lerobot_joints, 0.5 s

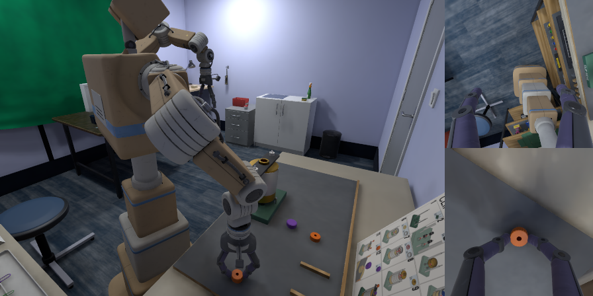R joints 95 114 -145 111 -42 -18 -60, 61 -538 33, 0 0 -100, -76 65 0, 26, tips 0 -21 146, 0 21 146. L joints 128 10 -120 89 -68 38 -103, 410 148 353, 0 0 -100, 0 -100 0, 126, tips 0 75 146, 0 -74 147. Torso joints 604. Base. Camera -229 -866 590, 55 74 -38, 81 -59 0
{"right_j1.pos": 95.4, "right_j2.pos": 114.1, "right_j3.pos": -145.0, "right_j4.pos": 111.0, "right_j5.pos": -41.8, "right_j6.pos": -18.1, "right_j7.pos": -59.6, "right_grip.pos": 21, "right_thumb_x.pos": 0.0, "right_thumb_y.pos": -21.5, "right_thumb_z.pos": 145.7, "right_index_x.pos": 0.0, "right_index_y.pos": 21.0, "right_index_z.pos": 146.3, "left_j1.pos": 128.5, "left_j2.pos": 9.6, "left_j3.pos": -120.0, "left_j4.pos": 89.4, "left_j5.pos": -67.9, "left_j6.pos": 37.8, "left_j7.pos": -102.9, "left_grip.pos": 100, "left_thumb_x.pos": 0.0, "left_thumb_y.pos": 74.6, "left_thumb_z.pos": 146.0, "left_index_x.pos": 0.0, "left_index_y.pos": -74.1, "left_index_z.pos": 146.5, "t1.pos": 603.9, "forward.pos": 0.0, "left.pos": 0.0, "turn_left.pos": 0.0}

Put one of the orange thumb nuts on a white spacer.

{"right_j1.pos": 89.0, "right_j2.pos": 111.5, "right_j3.pos": -127.2, "right_j4.pos": 119.3, "right_j5.pos": -54.8, "right_j6.pos": -17.3, "right_j7.pos": -61.5, "right_grip.pos": 9, "right_thumb_x.pos": 0.0, "right_thumb_y.pos": -8.8, "right_thumb_z.pos": 141.7, "right_index_x.pos": 0.0, "right_index_y.pos": 4.4, "right_index_z.pos": 140.2, "left_j1.pos": 128.4, "left_j2.pos": 9.6, "left_j3.pos": -120.0, "left_j4.pos": 89.4, "left_j5.pos": -67.9, "left_j6.pos": 37.8, "left_j7.pos": -102.9, "left_grip.pos": 100, "left_thumb_x.pos": 0.0, "left_thumb_y.pos": 74.6, "left_thumb_z.pos": 146.0, "left_index_x.pos": 0.0, "left_index_y.pos": -74.1, "left_index_z.pos": 146.5, "t1.pos": 603.9, "forward.pos": 0.0, "left.pos": 0.0, "turn_left.pos": 0.0}
